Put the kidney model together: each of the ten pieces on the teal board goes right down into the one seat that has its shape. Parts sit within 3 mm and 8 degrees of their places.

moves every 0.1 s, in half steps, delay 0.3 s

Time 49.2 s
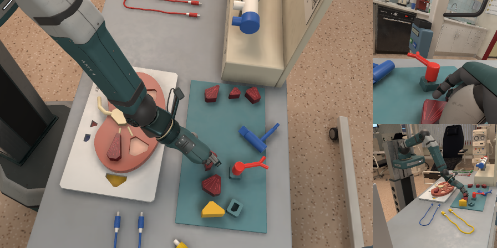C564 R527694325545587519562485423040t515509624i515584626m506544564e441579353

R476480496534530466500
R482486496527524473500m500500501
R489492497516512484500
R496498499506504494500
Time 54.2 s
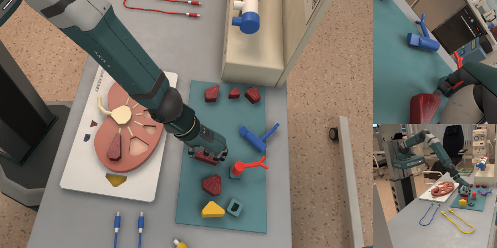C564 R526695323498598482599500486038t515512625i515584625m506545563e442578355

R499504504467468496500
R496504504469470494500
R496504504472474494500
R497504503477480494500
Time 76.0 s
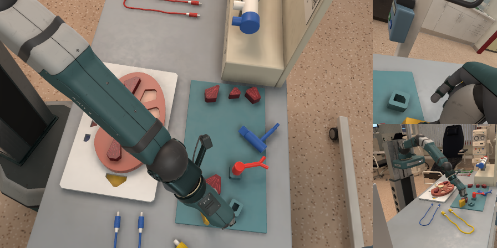C564 R530682286515598513567500426023t515520624i515573625m507544574e437586339

R489530506
R494528503
R497524500
R500514500
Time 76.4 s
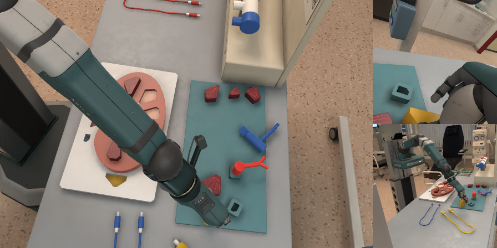C564 R528686287515598513567500426023t515520624i515573625m507544574e437586339

hold
hold
hold
Rt500505500i500496500
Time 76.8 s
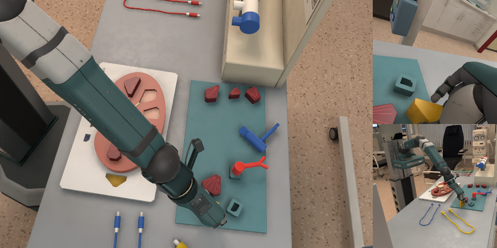C564 R527691287515598513567500426023t515520624i515573625m507544574e437589339

hold
Rt500505500i500496500
Rt500504500i500496500
Rt500504500i500496500
Rt500504500i500495500
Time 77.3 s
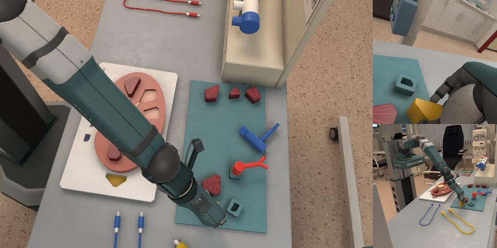C564 R527691287515598513567500426016t516525624i515569625m507544574e437589339

Rt499502499i500498499
Rt500506498i501494498m500500498
R500500500497494503500t500507498m500500497
R501500501492484509500i501494499m500500497
R503500503487476513500m500500497
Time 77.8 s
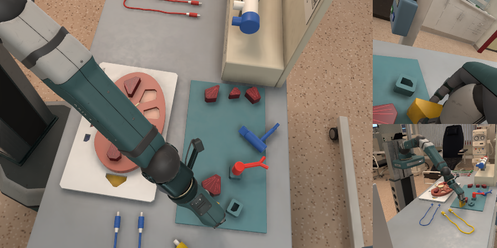C564 R527691287515598513567500426014t515527624i515567625m507544574e437589339

R503500503482468516500t501507499m500500497
R504500504479464516500i501493499m500500497
R504500504479464516500m500500497
R503500506479464513500t500507498i500492498m500500497
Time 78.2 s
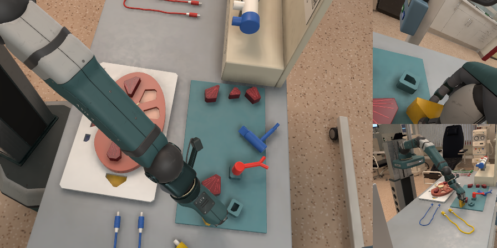C564 R527691287507599508576500435013t515527624i516567625m507544570e437590339

R501502504477464511500m500500497
R500502506476464510500
R500502506475464509500m500501498
R500502506473464507500
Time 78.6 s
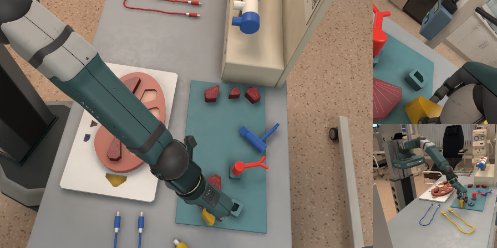C564 R527691288497600492590500457012t516528624i515566625m507544566e438590340

R500502506473466507500
R499502504472468506500
R497502506469468503500
R497502506467468501500
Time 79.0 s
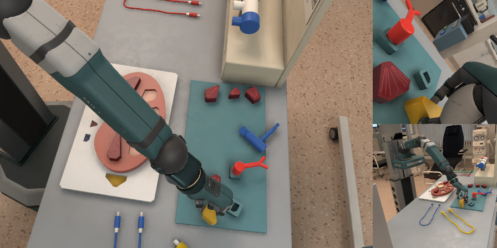C564 R527691288495596472598499481012t516528624i515566625m507545564e439589341

R497502506469470500500
R499504504470476499500
R497504503475480497500
R497504503482486499500
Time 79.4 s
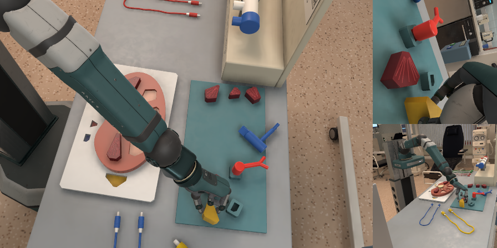C564 R527691288504586449600500507012t516528624i515566625m507545563e439586343

hold
hold
hold
R499498499t500503499i501497499
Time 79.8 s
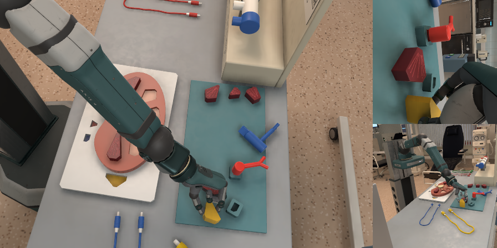C564 R527692289510578439598500517012t516528624i515566625m507545563e439586343

Rt501500500i500500501
R500496500t500498500i500502500
R500494500t500496500i500504500
R500490500t499489500i500511499m500499503
R500486500501502499500t500482500i500517500m500499506
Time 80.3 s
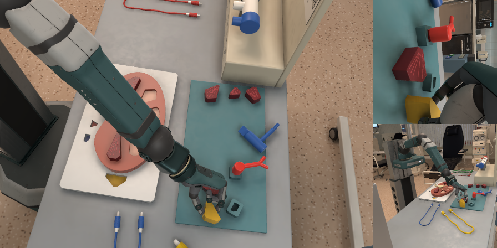C564 R527691288510579439599500517013t516528624i515567626m507545563e439585343

R499484499513514493500t500485500i500514500
R497486497527526487500m499500506
R494486497540540480500m499500505
R494486497547548476500
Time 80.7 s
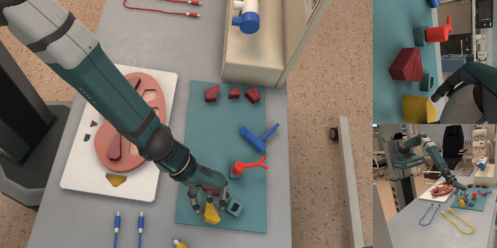C564 R527689289510579440599499516033t515514624i515581625m507544568e439583344

R493484496551552474500m500500502
R493484496551552474500
R492484497551552474500
R489486497551554474500
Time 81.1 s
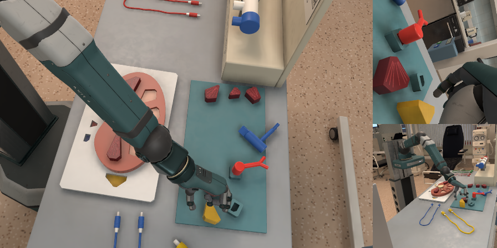C564 R526687289508591459598486489041t515508624i515585625m506544573e437581343

R487486496549554473500
R490488496548554474500
R490488499547552473500
R489490497544550476500
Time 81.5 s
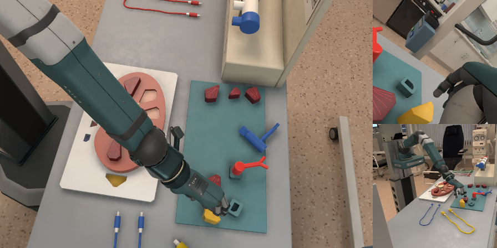C564 R524684289516598490583481448041t516508624i515585625m506544574e435578341

R489492497537542480500
R492494497528532486500
R496496499516518490500
hold
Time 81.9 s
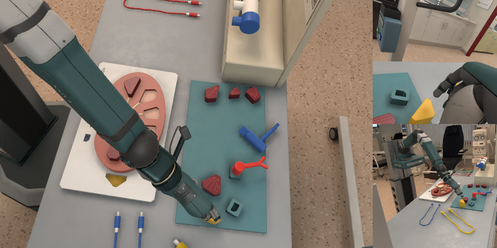C564 R523682290534593513554491417041t516508624i515585625m506544574e433576340

hold
R500500500500500500500
hold
hold
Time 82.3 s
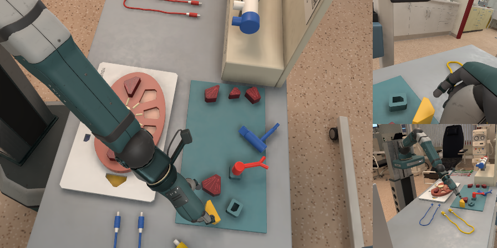C564 R522681290544588519540499409041t516508624i515585625m506544574e433574340

R516514493
R528528486
R532538484
R524536487500500500500
R513532493
R503528497
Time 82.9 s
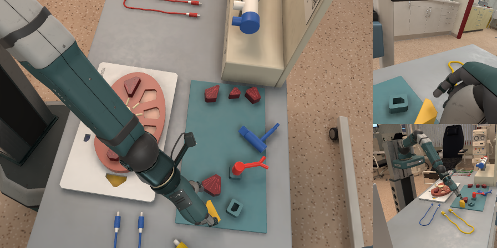C564 R525683289544588519541500409041t516508624i515585625m506544574e434579339

hold
R499506499
hold
hold
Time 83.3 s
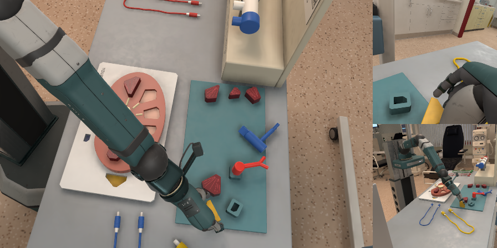C564 R529690287543588519541500409041t516508624i515585625m506544574e436587338

Rt499506500i500494500
hold
Ri500494500
Rt500504500i500495500
Rt500501500i500498500
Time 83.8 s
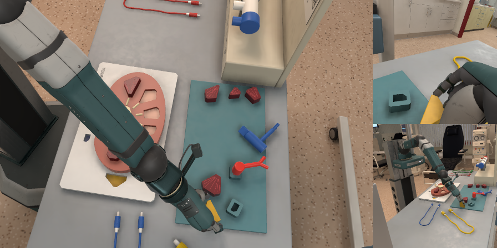C564 R528691287544588519541500409037t515511624i515582625m506544574e436588338

Rt501504500i501495500m500500498
R500500500499498501500m500500497
R503500500496490510500t501506500i501494500m500500497
R506500500490482518500m500500497
R506500500487472524500t500506500m500500497
R504500501485468527500m500500497
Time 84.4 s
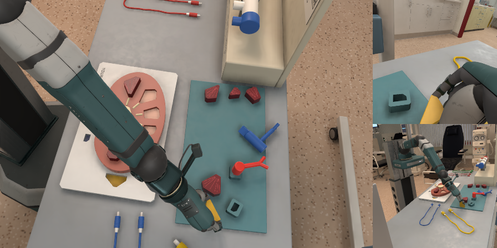C564 R528691287543588519541500409033t515513624i515579625m506544572e436588338

R506502503483464526500
R506504503480462523500
R506504503479462521500
R504504504479462521500
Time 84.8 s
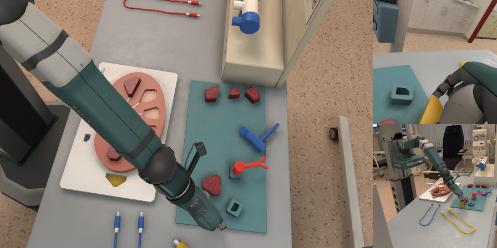C564 R529691287526595517556500417032t516514624i516579626m506544568e437590338

R504504504479462518500
R506504506477462517500
R504504507476460516500
R501506507475460514500
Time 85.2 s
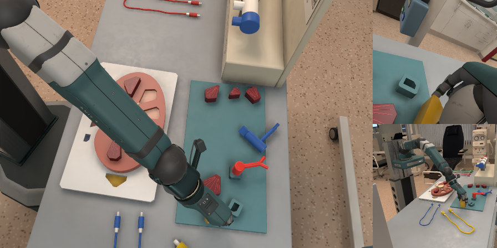C564 R529691287507600507577499436032t516514624i516579626m506544567e438593339

R500506506475462511500
R500506506473462510500
R501506507470462507500
R500506508469464506500
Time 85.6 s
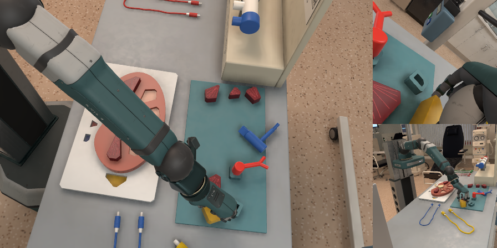C564 R529692287496599490592500460032t516514624i516579626m506544567e439594340

R499506507470464504500
R499506507469466503500
R497506506470472501500
R497506506477478500500
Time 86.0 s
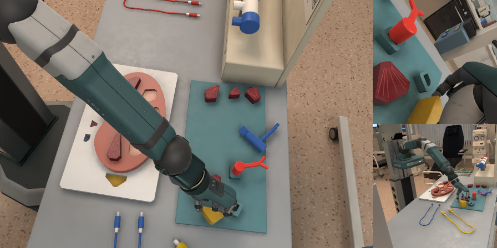C564 R529692288497594466599499489032t515514624i515579626m506544567e440591342

R499504501486488500500
R499500501
R487476504500502500500
R470452510503504500500
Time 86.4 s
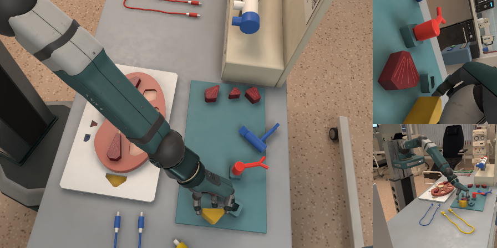C564 R529692288503587450600500506032t515514624i515579626m506544567e440589343

R441452520504506499500
R411476530506508500500
R398492534508510500500
R395498534508512500500
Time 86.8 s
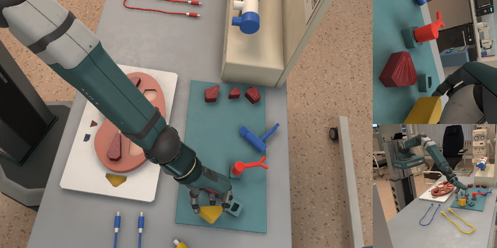C564 R527688289504586449600500507032t515514624i516579626m506544567e438583343

R395500534510512501500
R394500533508512503500
R394500533507512501500
R393500534508512500500
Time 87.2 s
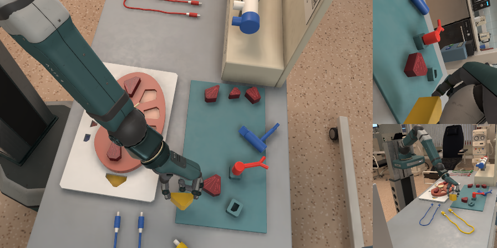C564 R507685296501588453600499501032t515514624i516579626m506544567e432567345

R397500533508514500500
R405500530507512501500
R422500524506510500500
R441500517504508501500
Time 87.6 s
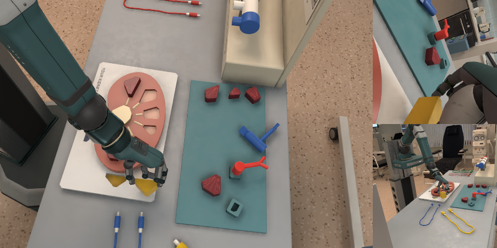C564 R483685304497591458600499491032t515514624i516579626m506544567e423555346

R466500509
R487500501
hold
hold
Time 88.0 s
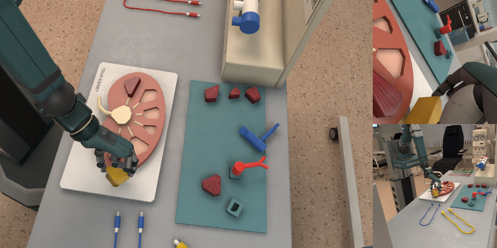C564 R469685309495592462599500485032t515514624i516579626m506544567e420551347

hold
hold
R500516500496498499500
R500530500493494499500
R500528500494494500500
